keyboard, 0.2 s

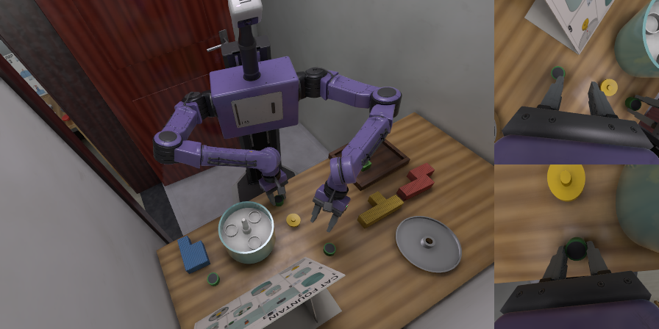R -12 958 550, 10 98 -18, -86 0 -52, 38. L 128 860 393, -26 91 -33, -78 0 63, 48. Base. Camera 983, -11 79 60, 99 14 0

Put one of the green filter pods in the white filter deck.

R> r16 x6
